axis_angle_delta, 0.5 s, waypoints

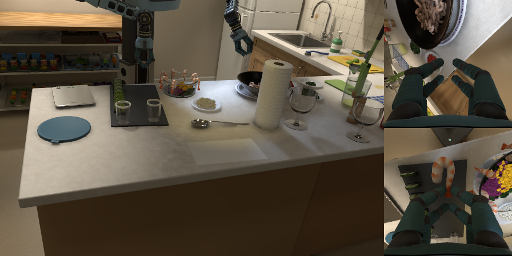R 343 -301 1051, 0 0 -100, 59 81 0, 5, tips 18 -10 131, 19 11 131, -19 7 130, -19 -5 130. L 513 306 1074, 57 12 -81, -80 -13 -58, 15, tips 19 16 131, 19 -15 131, -19 -16 131, -19 15 131. Base. Camera 1591 -1286 1570, -59 65 -47, 70 70 9

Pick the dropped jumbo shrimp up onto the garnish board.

right position: -0.2 0.0 0.1; rotation: -0.66 -0.75 -0.07 0.2; gripper: 0.0; thumb: 0.0 0.4 -0.2; index: 0.0 -0.8 -0.3; middle: 0.0 -0.4 -0.1; ring: 0.0 0.4 -0.2
left position: -0.2 0.0 0.1; rotation: -0.64 -0.76 0.08 0.2; thumb: 0.0 0.0 0.0; index: 0.0 0.0 0.0; middle: 0.0 0.0 0.0; ring: 0.0 0.0 0.0
base: 4.0 -1.9 0.0
